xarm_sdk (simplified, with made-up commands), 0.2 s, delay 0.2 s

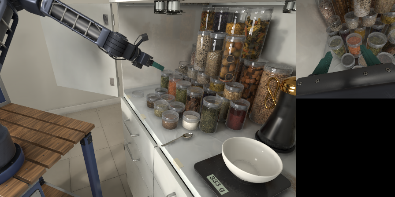R 549 492 199, 52 68 -52, 80 -60 1, 76. Camera 818 -293 453, -33 83 -46, 93 37 0
arm.set_servo_cartesian([549.0, 492.2, 198.6, 179.1, -58.6, 53.6])
arm.set_gripper_position(590)

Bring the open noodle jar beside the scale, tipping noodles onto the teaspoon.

arm.set_servo_cartesian([583.3, 596.6, 193.3, 179.8, -60.2, 51.5])
arm.set_gripper_position(613)
